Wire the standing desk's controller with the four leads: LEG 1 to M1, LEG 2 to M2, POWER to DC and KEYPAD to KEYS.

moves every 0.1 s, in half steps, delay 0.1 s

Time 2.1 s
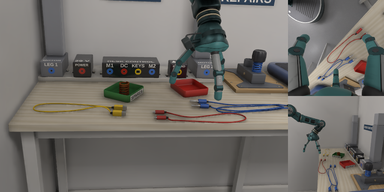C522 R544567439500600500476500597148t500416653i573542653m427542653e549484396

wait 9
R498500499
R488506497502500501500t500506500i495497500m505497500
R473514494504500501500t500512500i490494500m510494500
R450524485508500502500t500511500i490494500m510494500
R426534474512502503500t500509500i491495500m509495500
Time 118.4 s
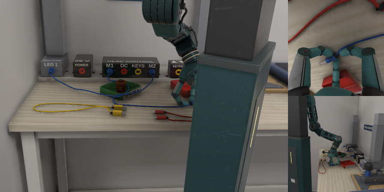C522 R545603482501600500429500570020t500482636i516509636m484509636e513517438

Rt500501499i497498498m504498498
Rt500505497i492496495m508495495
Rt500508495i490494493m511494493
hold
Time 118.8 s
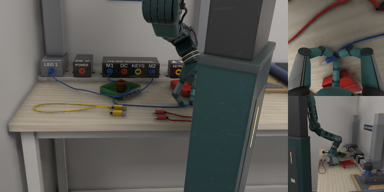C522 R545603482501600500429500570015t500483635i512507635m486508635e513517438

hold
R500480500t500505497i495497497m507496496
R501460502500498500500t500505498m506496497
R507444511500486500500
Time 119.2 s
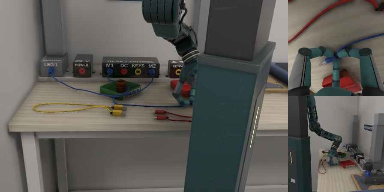C522 R545600482501600500429500570014t500484635i512507634m486508635e512517436

R513432519500474500500i495497497m507496496
R515424525500464500500
R517422528500458500500t500507496i494496496m508495495
R521426533500458500500i493496495m509495494
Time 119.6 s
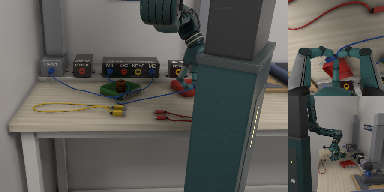C522 R547585486500600501415500553014t500484636i512507635m486508636e511517433

R527430541500458500500t500508495i492495494m510494493
R534442554500456500500
R538458561500456500500i492495495
R543480567502458501500t500506497i495497497m507496496
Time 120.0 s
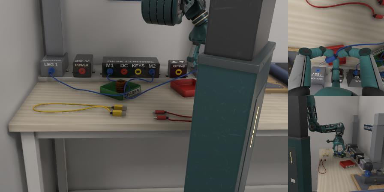C522 R554571496500600501403500523013t500484636i511507634m487508635e514516440

R544500569502458499500
R543522567502458499500
R538542561502458499500t500507496i493496496m509495495
R532558553502456499500t500508495i492495494m510494493
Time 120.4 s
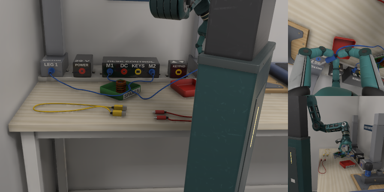C522 R563573511500600501400500491014t500484636i512507635m486508636e520514450

R527568543502458499500
R521570533502460499500
R515568527502464499500
R511554518502472499500
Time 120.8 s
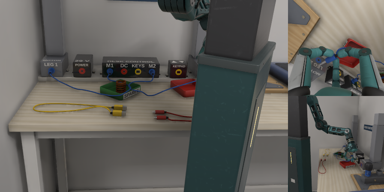C522 R569587521500600502408501460013t500484636i511507635m487508636e525510457

R505536512502482499500
R501518504502492499500
Rt500507496i493496496m509495495
R499500498500500500500t500506497i495497497m507496496
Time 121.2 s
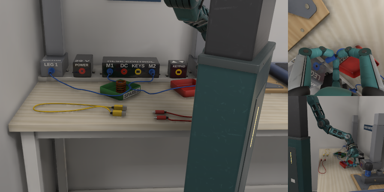C522 R570593523500600503413502450013t500484636i511507635m487508636e526509459

hold
R500500500
R501500502
R499500510502500501500
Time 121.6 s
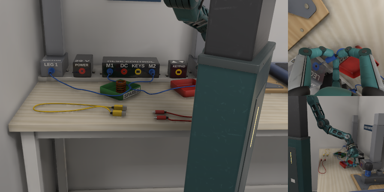C522 R570593523500600503413502450014t500484637i512507635m487508636e526509459

R499500518501502502500
R498500520
R498500520
R497502516
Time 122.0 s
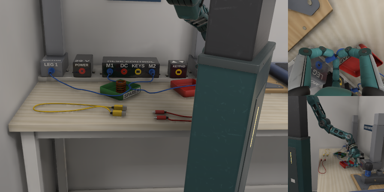C522 R570594527499600503413501451014t500484637i512507635m487508636e528507464

R498500514
R500498508
hold
hold
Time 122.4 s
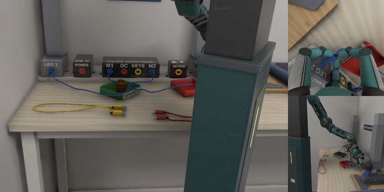C522 R570594529499600503413501451014t500484637i512507635m487508636e529505466

R499502502508500500500
R501502504516500501500
R501500504518500501500
R500498506518500501500t500507496i493496496m508495495
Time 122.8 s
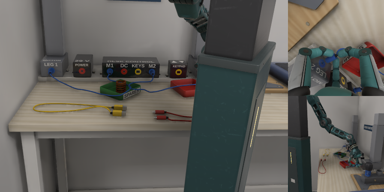C522 R570594529499599511413504451014t500484637i512507635m486508636e528508462

R500498508520500502500t500508495i492496495m509495494
R500500508518500501500i492495495m511494493
R500498508513500500500t500509494i491495494m511494492
hold
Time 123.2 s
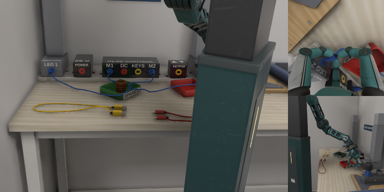C522 R570594530498597523413509452013t500484637i511507634m487508636e526510457

hold
Rt500511493i489494493m513492490
R501498511t500517487i482490485m521488482
R500496515t500520484i478487480m525486476
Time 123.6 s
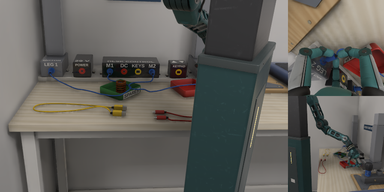C522 R570594530498597524413510452012t500485637i511506634m487507636e526510457

R499496518t500520484i478487480
R501498519t500520484
R501496517m525486476
R500494521t500520484
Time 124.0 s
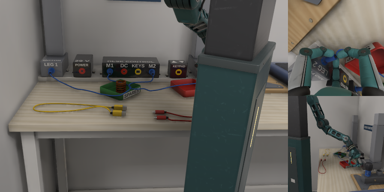C522 R569594532498597524413510452011t500485636i510506633m487507636e527509459

R500494523
R501494525
R502492530
R501492532
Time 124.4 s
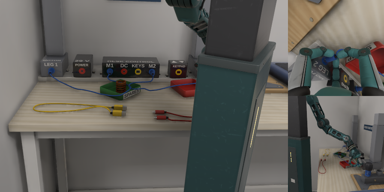C522 R569594533498597524413510452011t500485636i510506632m487507636e528508461

R500494527
R500492527502500501500
R501492532
R502490534
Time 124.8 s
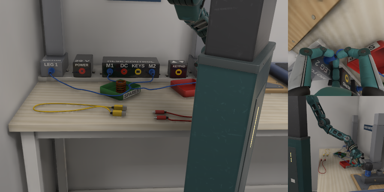C522 R569594534497597524413509451011t500485636i510506632m488507635e528507463

R501490538
R502488542
R501488546
R502488549
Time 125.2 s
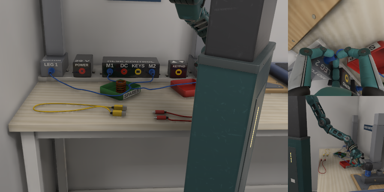C522 R569594534497597524414510451011t500485636i510506632m488507635e529507463

R502506509498500499500
hold
hold
hold
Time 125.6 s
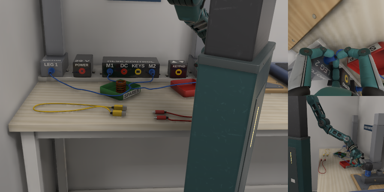C522 R569594534497597525414510450010t500485636i510506632m488507635e528508461

R499504510498502501500
hold
Rt500521483i478487481m526485475
R500504515500502500500
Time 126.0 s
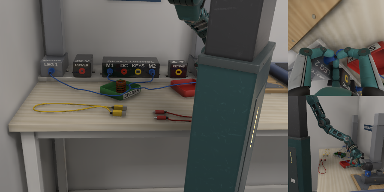C522 R569594534497597524414510450010t500485636i509505632m488507635e528508462

R501504519
R500502523501502502500
R500502527501500502500
R499502531502500501500
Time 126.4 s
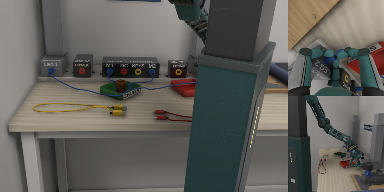C522 R569595534497596526414510450010t500486635i510506631m488507635e529507462

R500500535504502501500
R501500540504502501500
R500498542
R501498546
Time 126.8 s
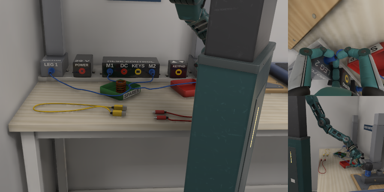C522 R569595535497596528414512451010t500486635i510506631m488507634e529507463

R501506511
R502508513498500499500
hold
hold
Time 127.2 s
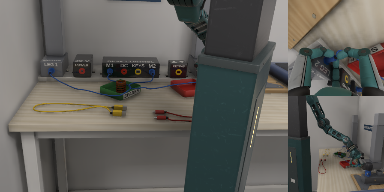C522 R569595535497596528414512450010t500486635i509505630m488507634e528508461

hold
hold
R502508507
R502506499t500521484i479488484m526485477
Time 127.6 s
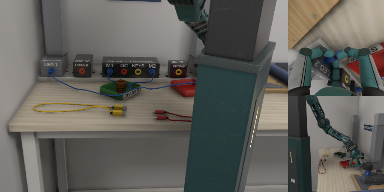C522 R569595535497596528414512450010t500486635i509505630m487507634e528508461

Rt500515490i485491491m520489485
R501508498t500503497i498499501m506496496
Rt500495500i508504505m496502501
R502510499t500494501i509505506m495503502
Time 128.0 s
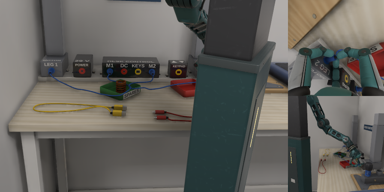C522 R569595534497596528414512450013t500483636i510506632m486508635e528509460

Rt500494501i511506506m494503502
R502506501498500501500t500497501i510506505
Ri511506506m496502501
Rt500501500i511506506
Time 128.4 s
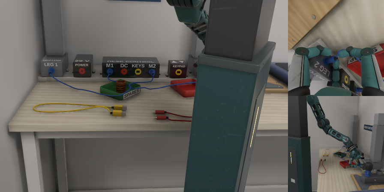C522 R569595534497596528414512450023t500478637i515509634m483510636e528508460

R498504499i510506506m496502501
Ri510506506
Ri510506506m496502502
Ri511506506
R501500498m495503502
R499486496i511506506
R491468487498504501500i511506506
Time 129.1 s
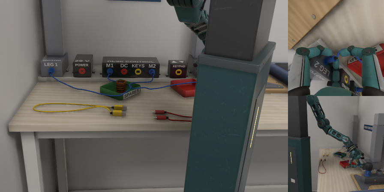C522 R569595534497596528414512450025t500479636i518510636m482511637e527509459

R466462473499516504500
R437468459497528510500i503502502m501499500
R407480454499540512500i494497497m503498499
R386490456500546515500i492495496
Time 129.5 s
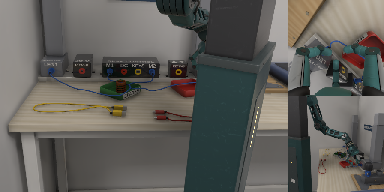C522 R560587528496596527407507463034t500479636i527516641m479512637e517515446

R375498457500550515500i492496496
R375500457501552517500
R376502453503554518500
R375502449503554518500
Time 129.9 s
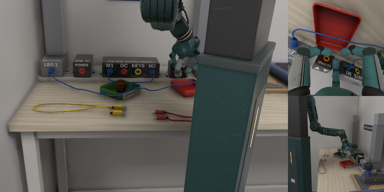C522 R533586518497595530400496501026t500479636i519511637m481511637e509517435

R381500438505554518500
R386500429507554519500
R393500418509552519500
R400498408509552519500
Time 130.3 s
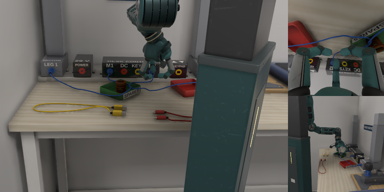C522 R508586504499593537410483540026t500479636i518511637m481511637e509518425

R409498400511552520500
R414498395511550520500
R422496391509548519500
R427496387507544519500
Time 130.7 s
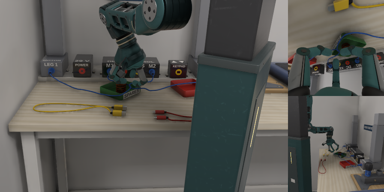C522 R488585482503589545434468568026t500479636i518511637m481511637e517517417

R430496385501540519500
R430494385492534519500
R431494386482526520500
R431494386473518521500
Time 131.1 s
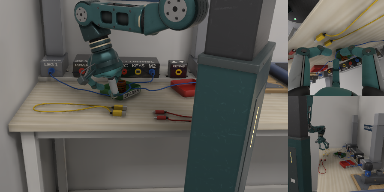C522 R474583457505590544460461583026t500479636i518511637m481511637e524516420

R433494388465512521500
R436494393460506522500
R445496411460496522500
R457496433463488520500
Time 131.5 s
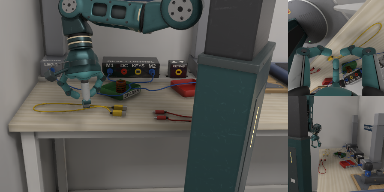C522 R460582433493598521471478593026t500479636i518511637m481511637e523517423

R474498461470486516500
R486500483480486511500
R495500494488490507500
R499500498
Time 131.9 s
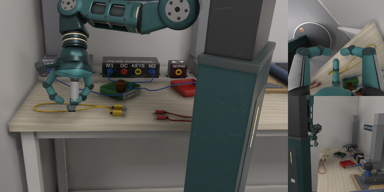C522 R455581425482598501463493593026t500479636i518511637m481511637e521517423

hold
hold
B499500499
B493500496
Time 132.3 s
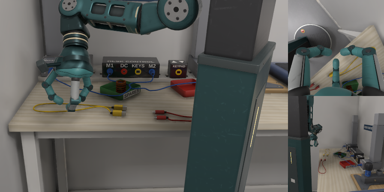C522 R455581425482598499463494593026t500479636i518511637m481511637e522517422

B481500490
B467500484
B455501477
B447501472
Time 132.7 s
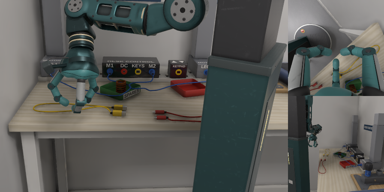C522 R463582423482598500466494594026t500479636i518511637m481511637e533517416

R505498497 B441502471
R500500500 B439502470
B440502471
B444502474
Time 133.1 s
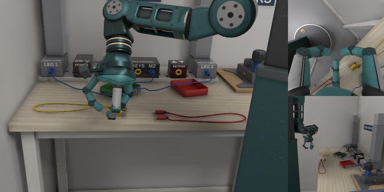C522 R487581415482598502475494596026t500479636i518511637m481511637e555517402

B451501477
B461501483
B472501487
R495502503 B486500493
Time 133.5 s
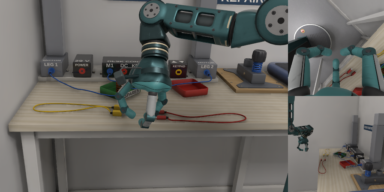C522 R505581407481598503481493598026t500479636i518511637m481511637e570517391

B498500496
B504500488
B507500474
R499500502 B510500461
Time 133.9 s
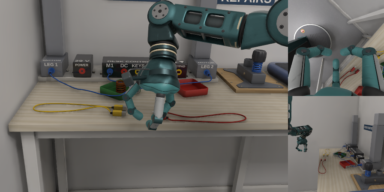C522 R505581408482598504484494599026t500479636i518511637m481511637e570517392

B512500450
B514499440
B516499432
B518499428
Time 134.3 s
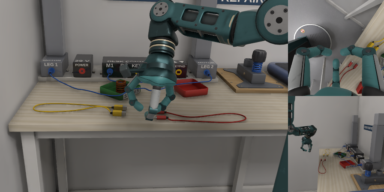C522 R506581423483598507500493600026t500479636i518511637m481511637e567517397

B519499426
R501500502500502500500 B519499425
B518499426
B517499430
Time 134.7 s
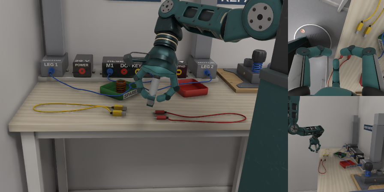C522 R511581444485598510523494597026t500479636i518511637m481511637e564517404

B516499436
B514499444
B511500455
R499500498 B508500467
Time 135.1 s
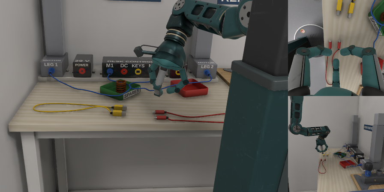C522 R519581459487598513541494591026t500479636i518511637m481511637e563517410

B506500479
hold
R499500498500498500500
R498500499
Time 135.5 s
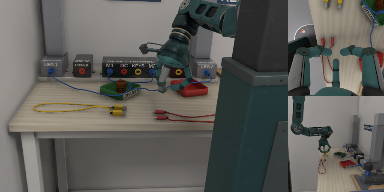C522 R521581463487598513546494589026t500479636i518511637m481511637e563517411

hold
hold
hold
R499514502495500496500
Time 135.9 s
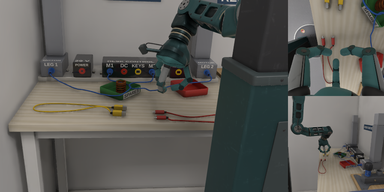C522 R521581463487598513545494589026t500479636i518511637m481511637e563517411

R498532501490500491500
R495548503487500486500
R493558502484498485500
R495558503487498488500
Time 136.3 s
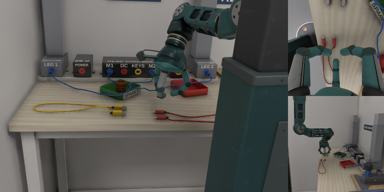C522 R520590463495600506544497590026t500479636i518511637m481511637e560518420

R498550501492500493500
R500536500
R499526502
R500520508
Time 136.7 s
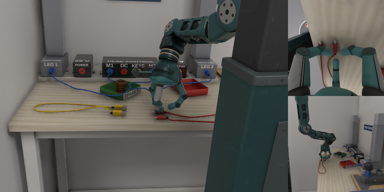C522 R520599463500600500544500590026t500479636i518511637m481511637e557518425

R499514518
R499508525
R500504523
R500488513
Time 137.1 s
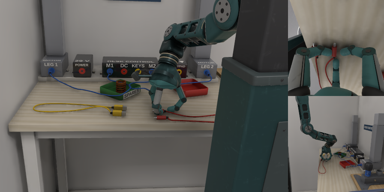C522 R520602467499600500544500590026t500479636i518511637m481511637e555517430

R502474501
R504468493
R507468492
R506480495
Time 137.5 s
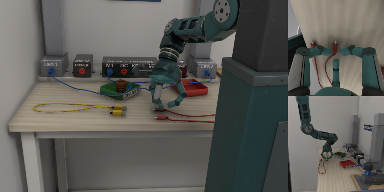C522 R520597467499600500544500590026t500479636i518511637m481511637e556518427

hold
hold
R500510500499510498500
R500522500499518498500
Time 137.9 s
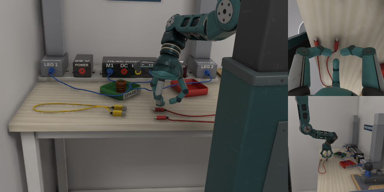C522 R521595467500600500545500589026t500479636i518511637m481511637e556518426

R502528501500514500500
R502530501500508500500
R500526500
R500518500
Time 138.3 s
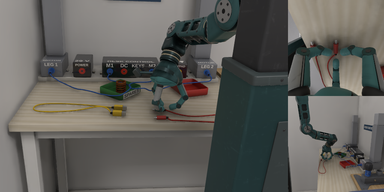C522 R521602467501600499553500585026t500479636i518511637m481511637e556518428

R500508500
R501504498
Rt500502500i498499500m502499500
R501504498500500500500t500504500i496498500m504498500
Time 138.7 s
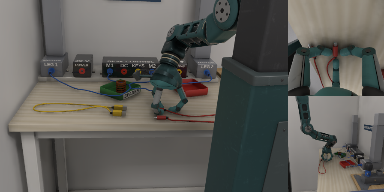C522 R521603467501600500553500585025t500480636i518510636m482511636e556517428

hold
Rt500504501i496498501m504498501
Rt500499500i499500500m501500500
Rt500501499i497498498m503498498
